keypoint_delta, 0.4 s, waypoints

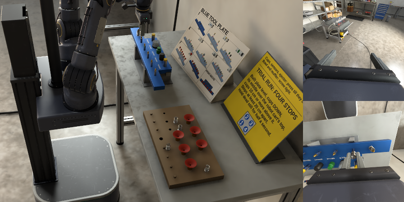R 5 968 1628, 0 100 0, -25 0 97, 17. L -634 805 1795, -75 41 -52, -57 0 82, 110. Base. Camera 1102, 4 66 75, 100 -6 0

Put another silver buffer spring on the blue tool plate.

R500514500499500504502500496 L500500500
